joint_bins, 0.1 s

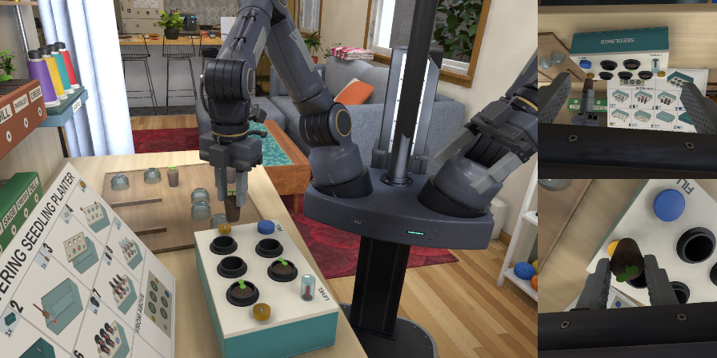R joints 22 17 20 98 -28 68 19, 437 -304 1025, -1 0 -100, 18 98 0, 33. L joints -2 -2 8 118 23 47 -72, 386 87 1123, 28 -62 -73, 91 40 0, 110. Torso joints 527. Base. Camera 1045 -21 1364, -86 -29 -41, -33 94 2

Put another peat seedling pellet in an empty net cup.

119 142 128 108 125 138 131 74 128 128 128 128 128 128 128 255 128 128 128 128
